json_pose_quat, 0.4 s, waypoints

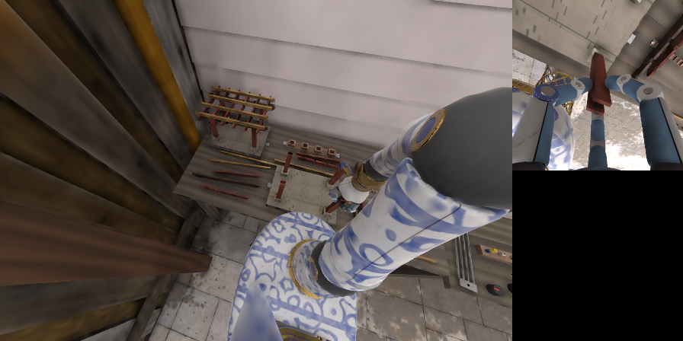R 312 -71 189, -1 -1 -100, -1 -100 1, 22, tips 0 -17 147, 18 10 147, -17 10 147. Base. Camera 3 170 824, 47 14 -87, 29 -96 0
{"arm": {"position": [0.312, -0.071, 0.189], "rotation": [0.004, 1.000, -0.006, -0.005], "gripper": 0.022, "thumb": [0.000, -0.017, 0.147], "index": [0.018, 0.010, 0.147], "middle": [-0.017, 0.010, 0.147]}, "base": [0.000, 0.000, 0.000]}

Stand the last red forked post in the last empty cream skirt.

{"arm": {"position": [0.322, -0.080, 0.234], "rotation": [0.004, 1.000, -0.006, -0.004], "gripper": 0.034, "thumb": [0.000, -0.025, 0.147], "index": [0.023, 0.013, 0.147], "middle": [-0.023, 0.014, 0.147]}}
